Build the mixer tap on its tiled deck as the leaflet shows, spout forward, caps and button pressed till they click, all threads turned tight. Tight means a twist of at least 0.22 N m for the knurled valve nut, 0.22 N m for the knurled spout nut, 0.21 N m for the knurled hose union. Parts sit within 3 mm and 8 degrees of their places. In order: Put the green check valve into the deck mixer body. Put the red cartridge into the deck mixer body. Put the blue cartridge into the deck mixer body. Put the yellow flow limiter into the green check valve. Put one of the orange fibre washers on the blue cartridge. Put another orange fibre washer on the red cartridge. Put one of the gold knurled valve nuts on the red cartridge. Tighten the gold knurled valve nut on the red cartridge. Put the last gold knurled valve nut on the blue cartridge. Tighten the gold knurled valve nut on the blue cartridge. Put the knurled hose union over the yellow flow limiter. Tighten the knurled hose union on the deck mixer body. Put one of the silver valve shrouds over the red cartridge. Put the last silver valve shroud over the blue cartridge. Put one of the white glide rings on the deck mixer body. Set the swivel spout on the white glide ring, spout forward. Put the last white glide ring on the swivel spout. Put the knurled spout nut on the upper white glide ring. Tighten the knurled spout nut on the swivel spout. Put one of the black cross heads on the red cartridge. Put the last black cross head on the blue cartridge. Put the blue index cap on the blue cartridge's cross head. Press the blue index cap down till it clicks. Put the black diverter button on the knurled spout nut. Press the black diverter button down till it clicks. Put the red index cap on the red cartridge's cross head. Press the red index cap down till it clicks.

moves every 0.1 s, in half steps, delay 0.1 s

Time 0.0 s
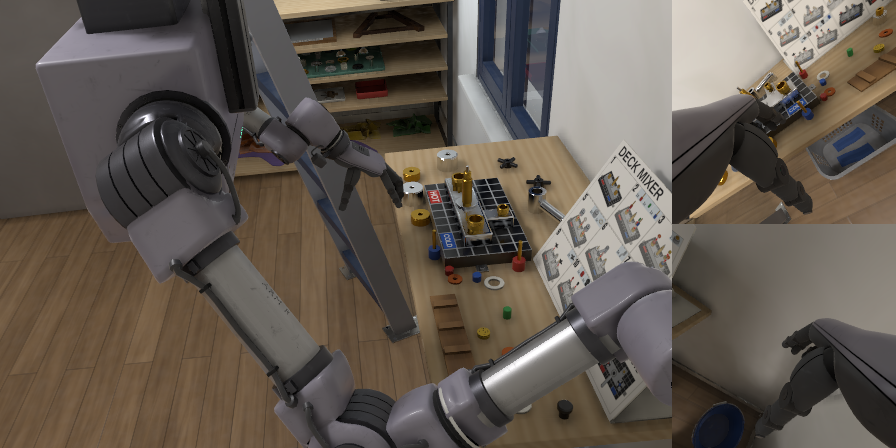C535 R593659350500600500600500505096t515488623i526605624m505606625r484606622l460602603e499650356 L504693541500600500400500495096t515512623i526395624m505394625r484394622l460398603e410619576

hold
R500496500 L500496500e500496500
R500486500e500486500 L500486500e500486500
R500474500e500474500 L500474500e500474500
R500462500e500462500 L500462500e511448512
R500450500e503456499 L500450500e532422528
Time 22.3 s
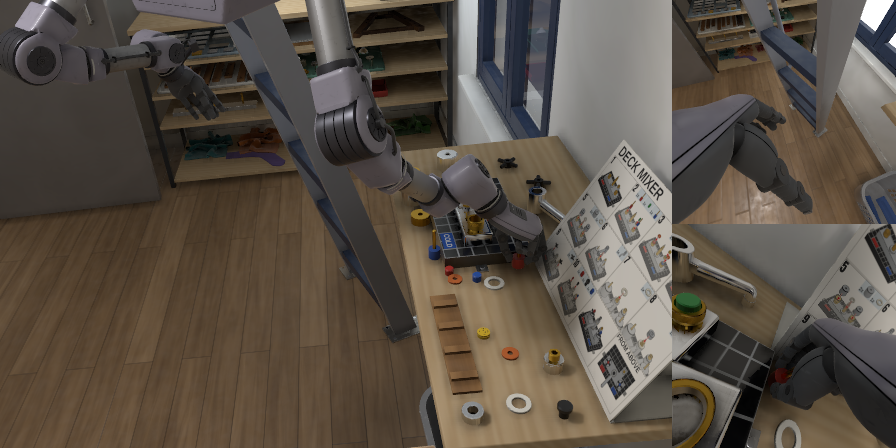C535 R577713516500600500600500492018t515530624i522562625m505563625r489540562l473538556e500618476 L413669621548584476510468406096t515512623i526395624m505394625r484394622l460398603e353599540

R531426533500496500500r500500497l500500498
R531434562500494500500r500501497l500501498
R523446586500492500500
R507460602500490502500r500501498l500501498
R493468605500488500500
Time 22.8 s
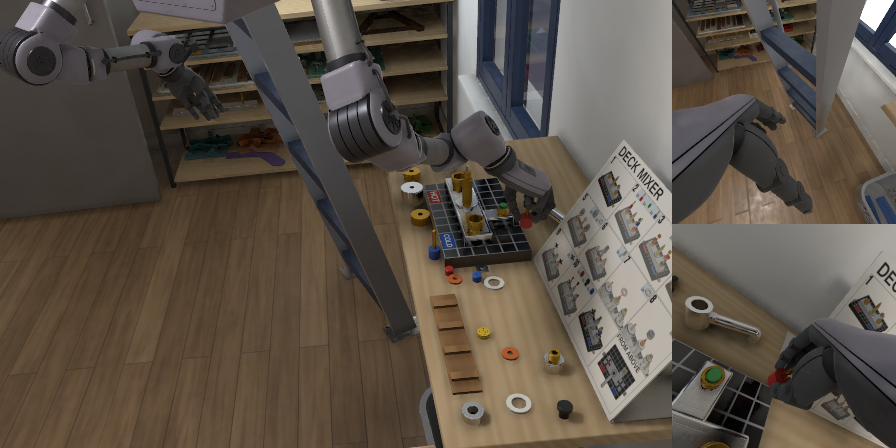C535 R583698530500600500600500497018t515530624i522562625m505562625r488541558l473539553e505617475 L413669621548584476510468406096t515512623i526395624m505394625r484394622l460398603e353599540

R483476606500488500500t503521493r500501498l500501498
R475482605500488500500
R469484607502488500500
R463490602502488500500
R452494600500488500500
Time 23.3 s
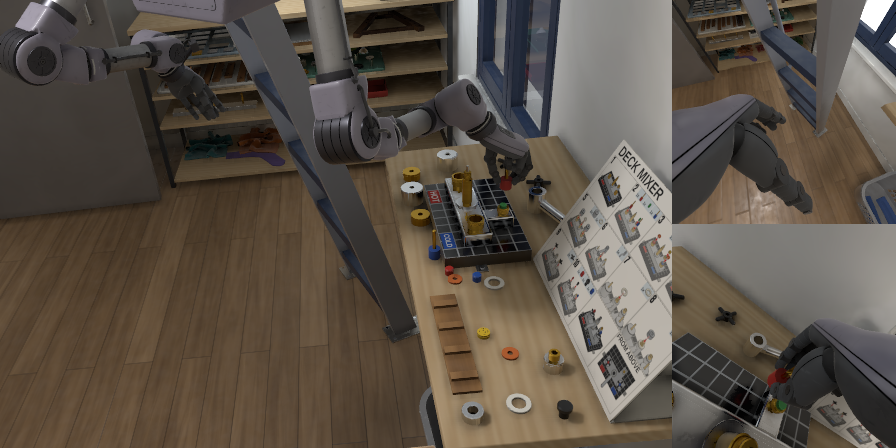C535 R577692558500600500600500508018t515530624i522562625m505562625r488542556l472540551e498629495 L413669621548584476510468406096t515512623i526395624m505394625r484394622l460398603e353599540

R446500595500490500500
R437506584500490500500
R433512566500492500500
R439516537500494502500
R451516514502496502500
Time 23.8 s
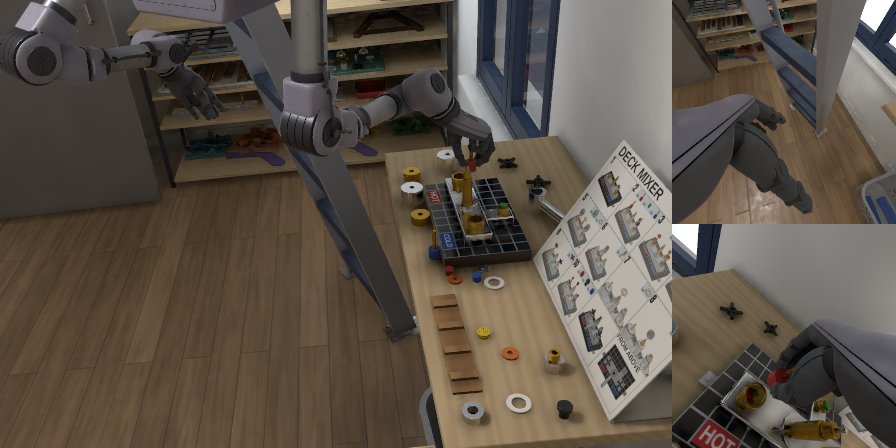C535 R561693579500600500599500517018t515530624i522562625m505562625r488542556l472540551e481635516 L413669621548584476510468406096t515512623i526395624m505394625r484394622l460398603e353599540

R472510500
hold
hold
hold
R500504502
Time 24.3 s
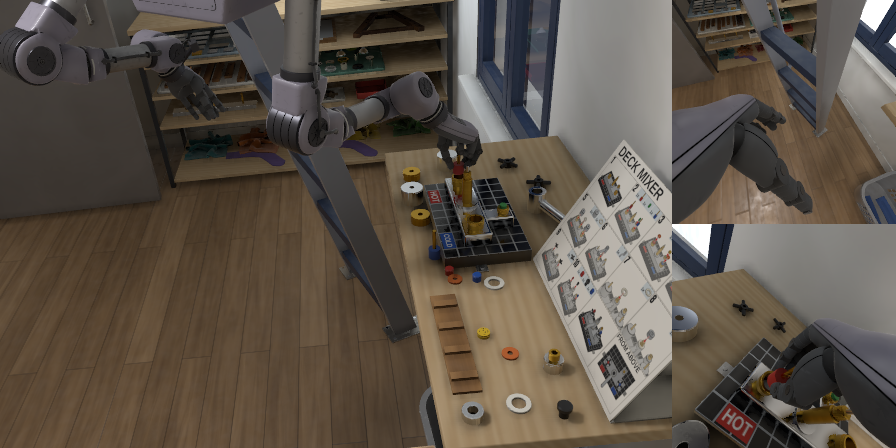C535 R556695580500600500598500518018t515530624i522562625m505562625r488542556l472540551e475634518 L413669621548584476510468406096t515512623i526395624m505394625r484394622l460398603e353599540

R502508504
R502514504
R502516500
R500512500
hold
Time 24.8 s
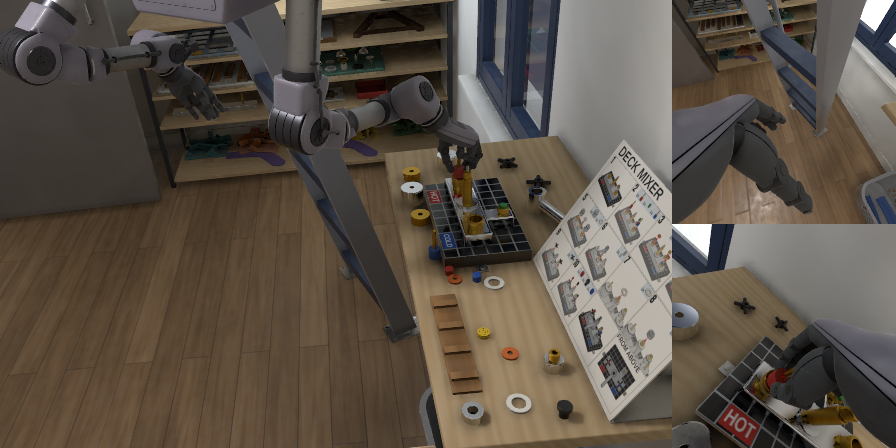C535 R556698580500600500598500518018t515530624i522562625m505562625r488542556l472540551e476634519 L413669621548584476510468406096t515512623i526395624m505394625r484394622l460398603e353599540

hold
hold
R500506500t501510497i500494498m500494498
R500514500t500501500i500499500m500499500
R498512500t500499500i500501500m500501500
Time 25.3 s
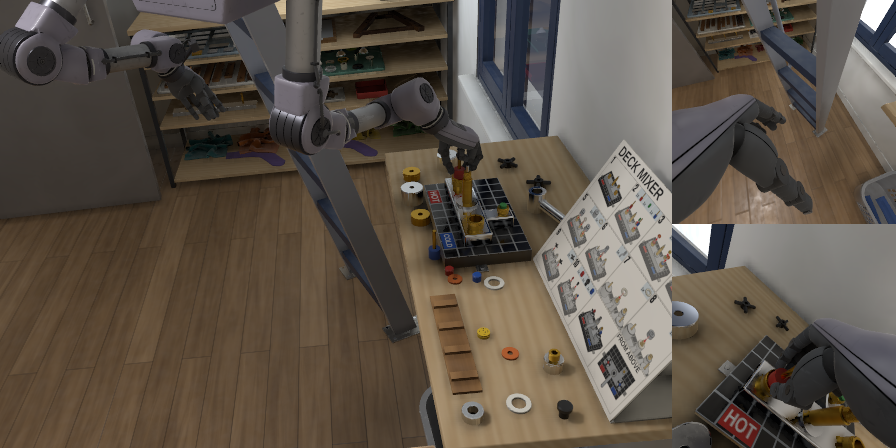C535 R556699581500600500598500518018t515529624i522562625m505563625r488542556l472540551e476634519 L413669621548584476510468406096t515512623i526395624m505394625r484394622l460398603e353599540

R498506500i500501500
Rt500500499i500501500m500501500
Rt500499500i500501500m500501500
R500502500t500495500i501505500m500506500
R500498500t500492500i501511499m500510500r500499505l500499504
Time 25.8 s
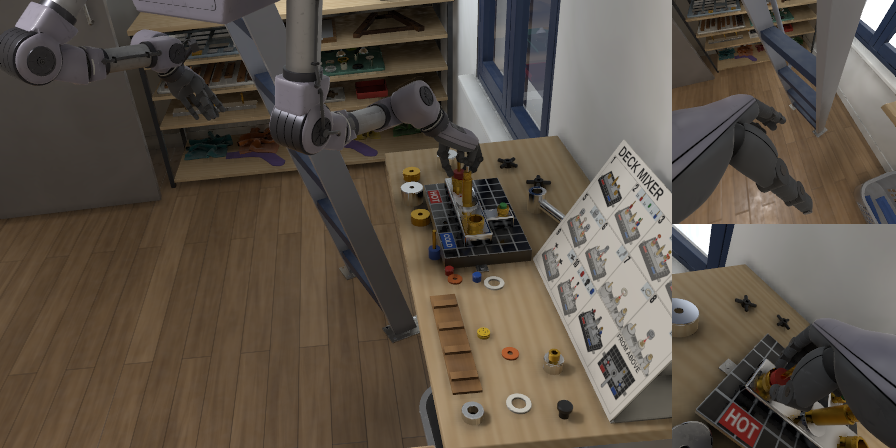C535 R556700580500600500598500518024t515526624i522565626m505565625r488542556l472540551e476635519 L413669621548584476510468406096t515512623i526395624m505394625r484394622l460398603e353599540

R500480500500496500500t500489500i501512500m500516500r500498506l501498505
R498458496500488500500t500489500i501512500m500514500r500498508l501498506
R492438481498472500500t500490500i501509500m500510500l500499504
R485430461498458500500t500495500m500504500r500500504l500500503
R474438436500442500500
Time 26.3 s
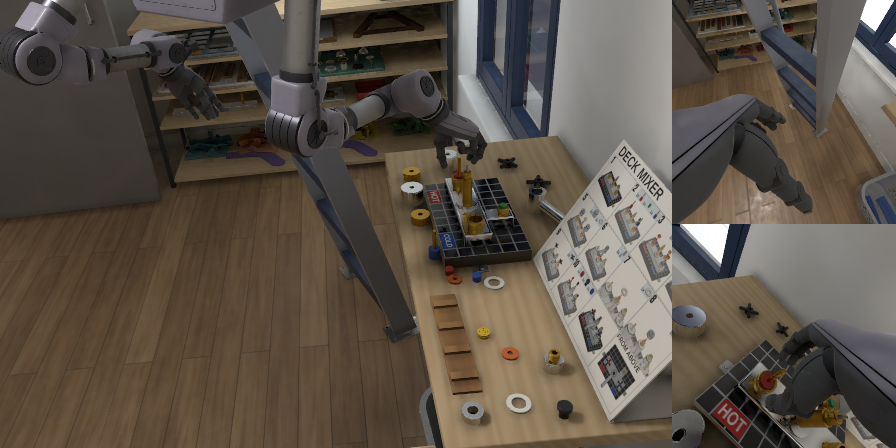C535 R554688577500600500593500536055t515512624i524581625m505583625r489540565l473537558e474633511 L413669621548584476510467406096t515512623i526395624m505394625r484394622l460398603e353599540

R467458421500434500500
R462478411500428500500l500500501
R460494409500424500500
R460508407500422502500
R462518407500422502500
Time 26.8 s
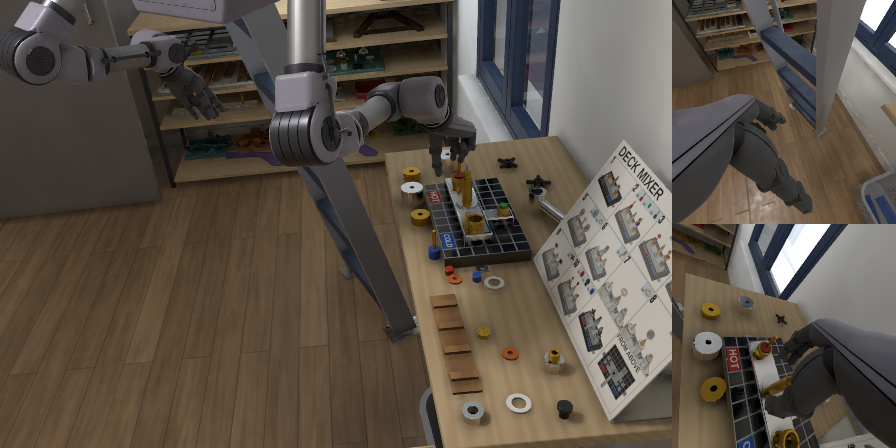C535 R545683554501600499552500586056t515512624i524582625m505583625r489540566l473538560e488614469 L412669621548584476509467406096t515512623i526395624m505394625r484394622l460398603e353598540

R462530411500424502500
R464542413500428502500
R471550424500438502500
R478556434500448502500
R486552457500464502500
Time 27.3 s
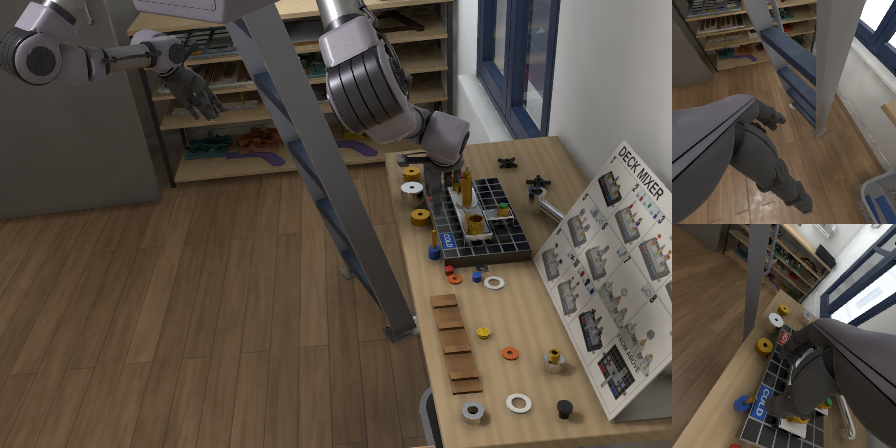C535 R537694533500600500494500600056t515512624i524582625m505583625r489540566l473538560e509594455 L413669621549584476510467406096t515512623i526395624m505394625r484394622l460398603e353599540

R494546474500476502500
R499528490500486500500
R500510498
R500502498498500500500
hold
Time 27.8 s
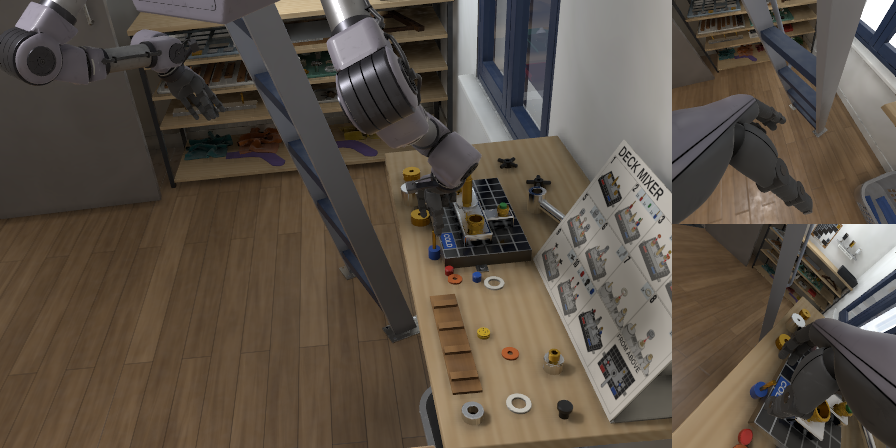C535 R535700530500600500482500598056t515512624i524582625m505583625r489540566l473538560e510596457 L413669621548584476510468406096t515512623i526395624m505394625r484394622l460398603e353599540

hold
R504528498t500502500i500498500m500498500
R506556497t500505500i500495500m500495500
R502574500t500509500i499492500m500492500
R500572500t500511500i499490500m500490500
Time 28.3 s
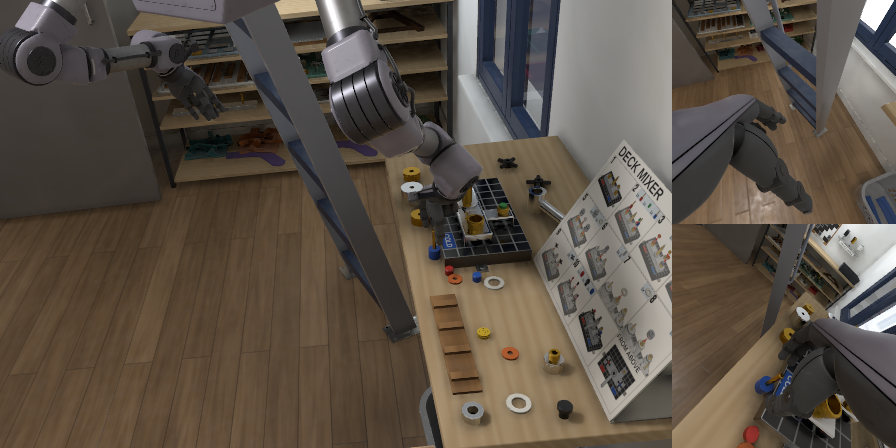C535 R536709530500600500482500598047t515516624i523578625m505578625r489540566l473538560e506604462 L413669621548584476510468406096t515512623i526395624m505394625r484394622l460398603e353599540

R500554500t500511500i499489500m500489500
R500532500t500510500i499488500m500488500
R500512498t500510500i499488500m500488500
R500504500t500509500i500495500m500495500
Rt501498500i500500499m500495500
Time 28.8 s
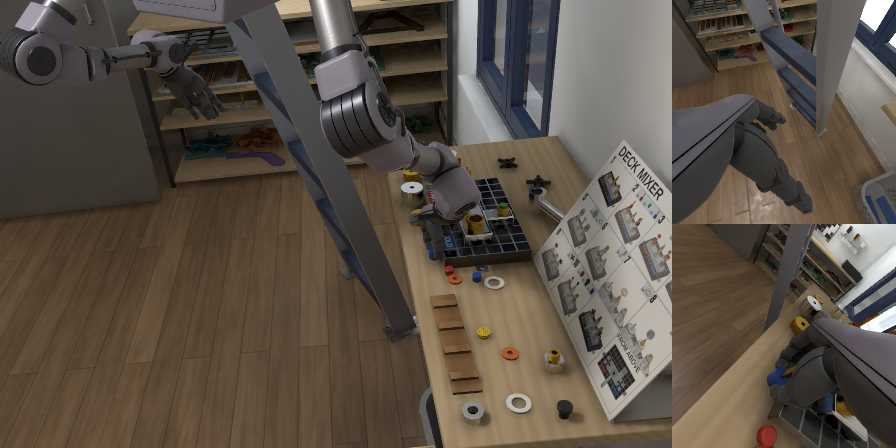C535 R536717530500600500482500598020t514528625i522563626m505563626r489540566l473538560e503611467 L413669621548584476510468406096t515512623i526395624m505394625r484394622l460398603e353599540

Rt501507497i500495498m500497498r500500499l500500499
Rt502515495i499491497m500493497r500500497l500500497
R500498500t502520494i499490498m500493497
R500480500t502518495m500493497r500500497
R500458500500498500500i499490497r500500497l500500498
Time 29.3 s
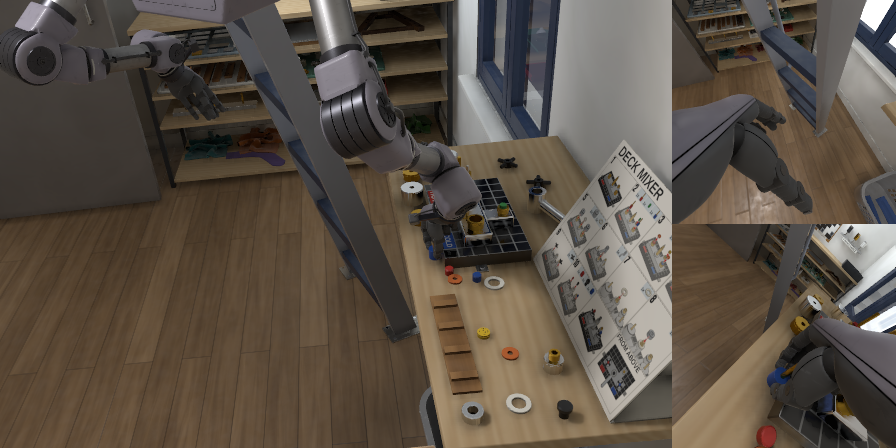C535 R536717530500600500482500598018t515529624i522563625m505562625r489540563l473538557e503611467 L413669621548584476510468406096t515512623i526395624m505394625r484394622l460398603e353599540

R504432500500486500500t502518494m500492496l500500498
R510418501500472500500i499489496r500500497l500500498
R524422504500450500500t502520493i499489496m500491496r500501497l500500498
R539434507500434502500l500501498
R553448509500424502500r500501497l500501498
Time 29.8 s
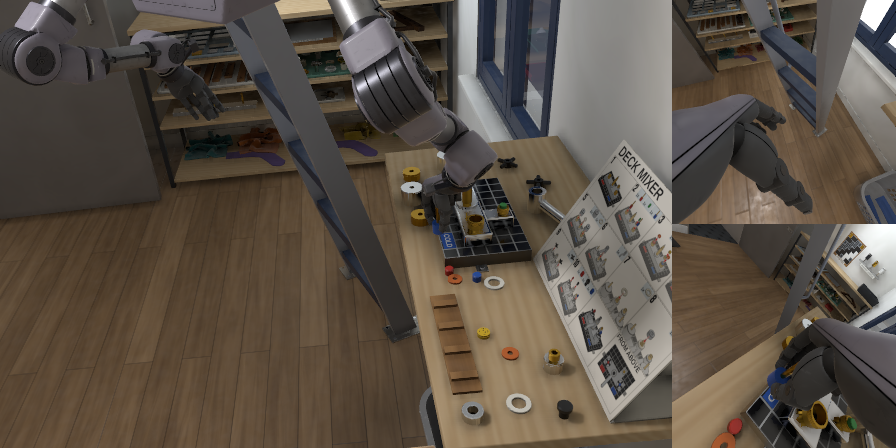C535 R539699530501600500457501590018t514529624i522562625m505562625r488541559l473538554e516597460 L412669621548584476510467406096t515512623i526395624m505394625r484394622l460398603e353598540

R561462511500422502500r500501498l500501498
R565476512500424502500
R567490512500432500500
R555508509500446500500r500501499l500501499
R535522507500464500500
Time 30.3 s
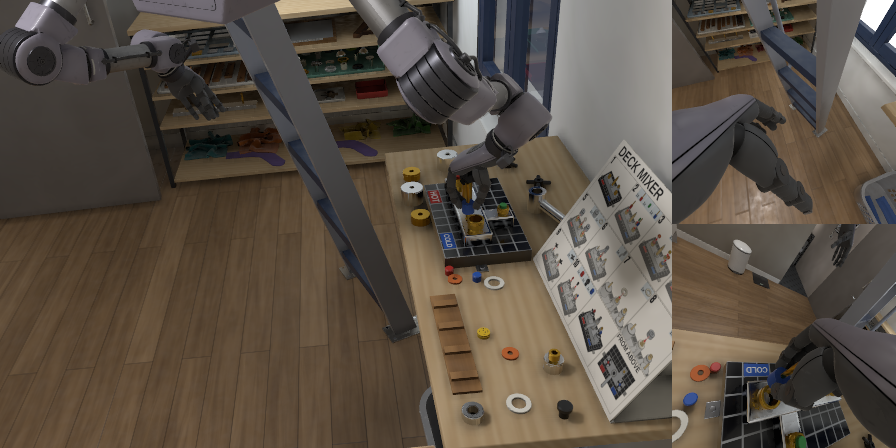C535 R555692533501600500411500545018t514529624i522562625m505562625r488542556l473539552e533601472 L413669621548584476510468406096t515512623i526395624m505394625r484394622l460398603e353599540

R516520503498480500500
hold
hold
hold
hold
hold
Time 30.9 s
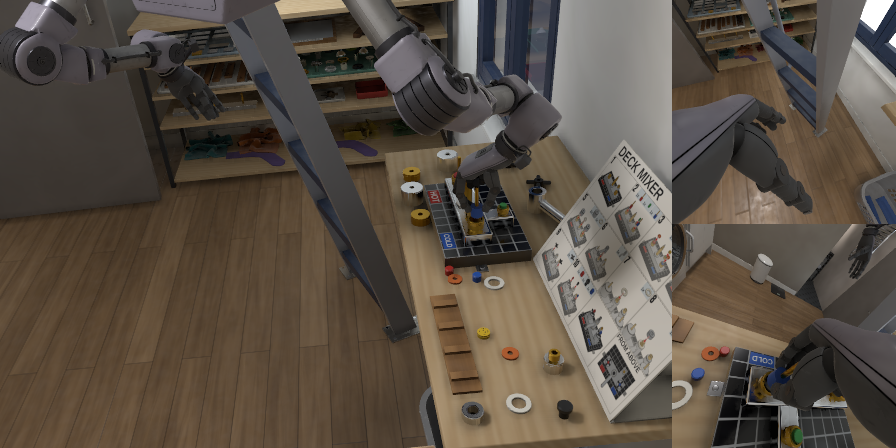C535 R558695534500600500406501534018t514530624i522562625m505562625r488543556l472540551e531610480 L413669621548584476510468406096t515512623i526395624m505394625r484394622l460398603e353599540

R498504502
R498510504
R498516504
R498516502
R500510500
R500504500
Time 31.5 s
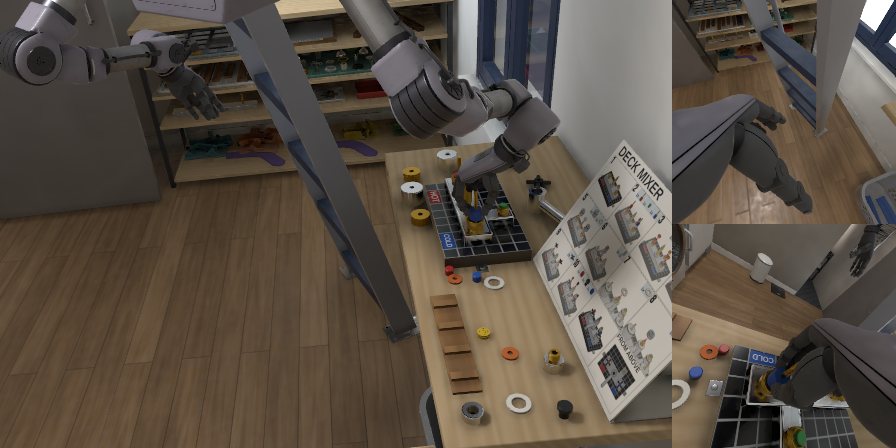C535 R558698534500600500406500534018t514530624i522562625m505562625r488543556l472540551e530612482 L413669621548584476510468406096t515512623i526395624m505394625r484394622l460398603e353599540

hold
R500500500
Rt502515496i499492498m500493498
R500506500t501505499i500497499m500498499
R500512500t500499500i500501500m500501500
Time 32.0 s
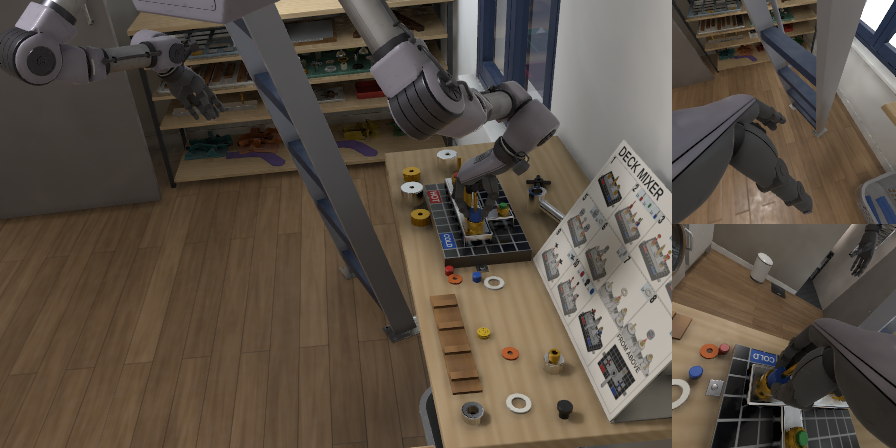C535 R558699534500600500406501534018t514529624i522563625m505562625r488543556l472540551e529613483 L413669621548584476510468406096t515512623i526395624m505394625r484394622l460398603e353599540

R500512500
Ri500501500m500501500
R502502500t500500499i500501500m500501500
Rt500498500i500503500m500503500
R500504500t500493500i501507500m500509500r500499503l500499502
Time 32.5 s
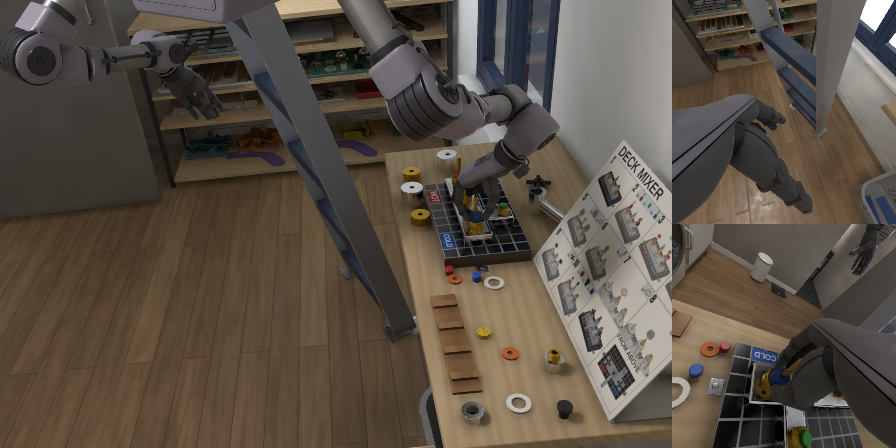C535 R558700534500600500406500534022t514527624i522565625m505564625r488543556l472540551e529614484 L413669621548584476510468406096t515512623i526395624m505394625r484394622l460398603e353599540

R498500500t501490501i501510500m500514501r500498506l500499504
R494480497502502502500t501492500m500516501r500497507l501498505
R485464487503506508500t501496500m500509501r500498506l500499505
R463474463506520520500i500502500m500501500r500500505l500499504
R439498441511534531500m500497500l500500503
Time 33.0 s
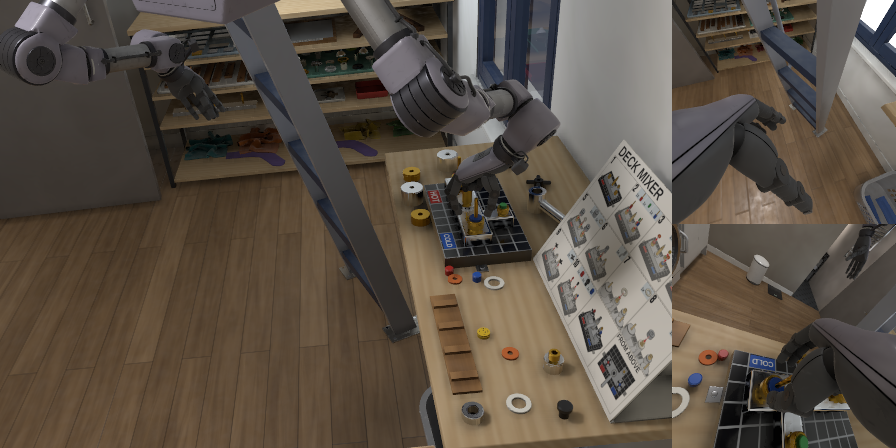C535 R556696533497600501407497537044t515518624i523575625m505579625r489540563l473538557e530610480 L413669621549584476510467406096t515512623i526395624m505394625r484394622l460398603e353599540

R435520417511552533500
R452530408508562525500m500498500r500500501
R473536398503568516500
R491536394497566506500
R505536393490562499500
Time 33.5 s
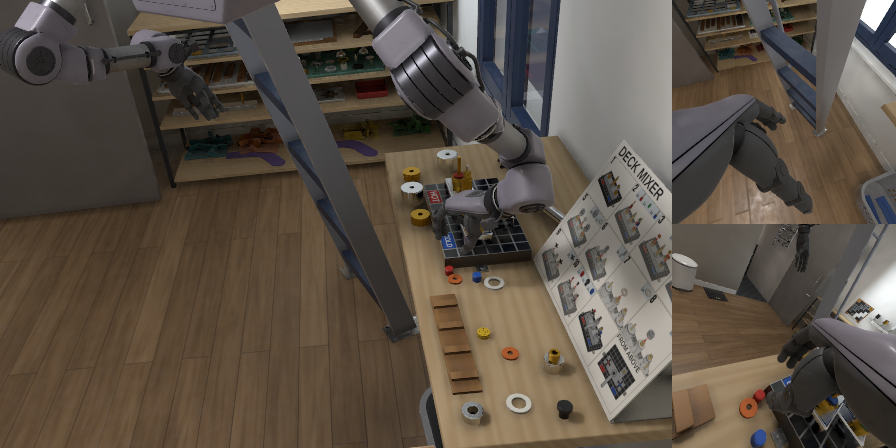C535 R544703508480597515445476580043t515518624i523576625m505576625r489540566l473538559e530595465 L413669621548584476510467406096t515512623i526395624m505394625r484394622l460398603e353598540

R513532393487556493500
R519528396485548489500
R519524398483542487500
R518524400483536487500
R514522408483530489500
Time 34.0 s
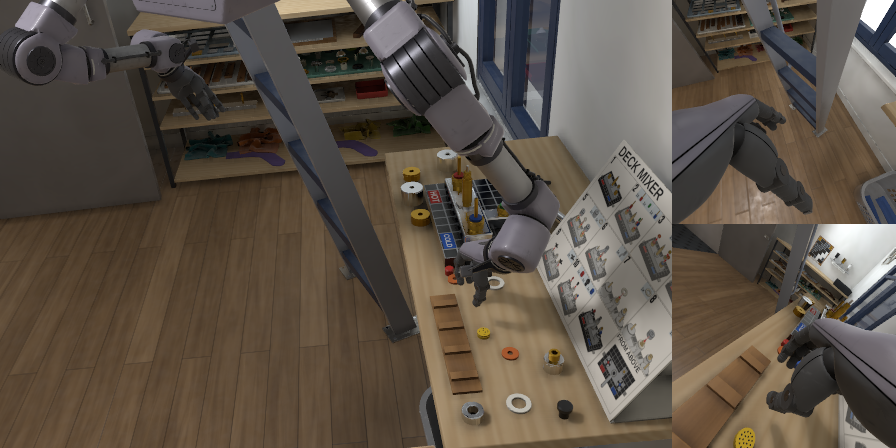C535 R549710480494600507483492598043t515518624i523576625m505576625r489540566l473538559e526592461 L413669621548584476510467406096t515512623i526395624m505394625r484394622l460398603e353599540

R510522429485524491500
R506520449489516493500
R502514476
R499506492498502498500
hold
